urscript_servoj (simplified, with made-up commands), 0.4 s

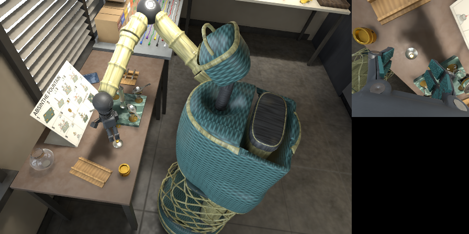R joints 121 14 64 119 110 62 42, 526 115 918, 0 0 -100, 78 -62 1, 85. Torso joints 571. Base. Camera 34 593 1869, 19 -59 -78, -92 -39 7
servoj([2.1082, 0.2388, 1.1194, 2.0856, 1.9168, 1.0792, 0.7380])
rq_move(62)
set_torso([0.571])
set_base([0.000, 0.000, 0.0000])

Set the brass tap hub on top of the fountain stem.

servoj([2.0826, 0.0538, 1.1451, 2.0456, 1.9066, 1.0188, 0.9342])
set_base([0.000, 0.000, -0.0003])
